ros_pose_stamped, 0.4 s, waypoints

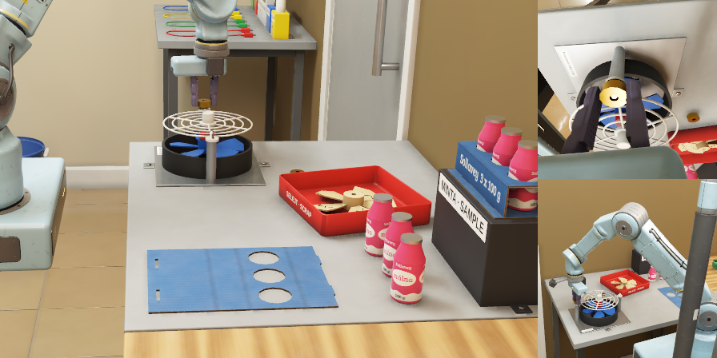R 461 357 106, 0 1 -100, 99 15 0, 27. Base. Camera 319 -1387 572, 14 93 -34, 99 -14 4
pose: {position: {x: 0.4608, y: 0.3566, z: 0.1056}, orientation: {x: -0.653, y: -0.758, z: -0.002, w: 0.004}}
gripper: {position: 0.0267}
base: {forward: 0.0000, left: 0.0000, turn_left: 0.000}

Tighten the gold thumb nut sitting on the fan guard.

pose: {position: {x: 0.4604, y: 0.3460, z: 0.1034}, orientation: {x: -0.868, y: -0.496, z: 0.001, w: 0.000}}
gripper: {position: 0.0193}
base: {forward: 0.0000, left: -0.0001, turn_left: 0.000}
